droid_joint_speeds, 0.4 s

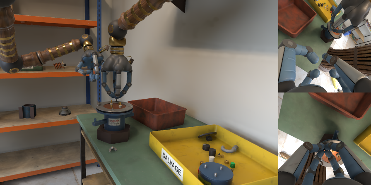R joints 12 101 -115 116 90 -63 -146, 491 70 172, 0 0 -100, -38 -92 0, 9, tips 0 -14 178, 13 -1 176, 0 14 177, -13 0 176. L joints 87 47 -81 113 101 -99 111, 499 291 219, -11 -76 -65, -10 -64 76, 14, tips 0 0 178, 34 0 132, 0 -34 132, -34 0 132. Torso joints 398. Base. Camera 16 -762 401, 57 79 -22, 82 -58 4

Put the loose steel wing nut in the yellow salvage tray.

[0.01, 0.01, 0.02, 0.01, 0.02, -0.01, -0.01, 1.00, 0.000, 0.000, 0.000, 0.000, 0.000, 0.000, 0.000, 0.000, 0.000, 0.000, 0.000, 0.000, 0.00, 0.00, 0.00, 0.00, 0.00, 0.00, 0.00, 0.93, 0.000, 0.000, 0.000, 0.000, 0.000, 0.000, 0.000, 0.000, 0.000, 0.000, 0.000, 0.000, 0.000, 0.000, 0.000, 0.000]
